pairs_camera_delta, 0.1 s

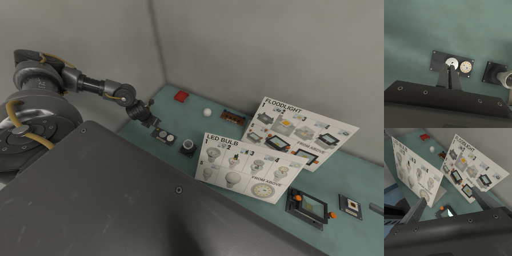R 532 178 338, -26 -24 93, 83 -55 9, 110. L -211 -19 766, 15 29 94, 88 40 -26, 5. Base. Head 29 57. Camera 753, 0 -54 -84

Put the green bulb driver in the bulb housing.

R: position x=+1 y=+0 z=+0 | L: position x=+41 y=+6 z=-30 rotation rx=-0.1 ry=-0.1 rz=+0.1 grip=-4
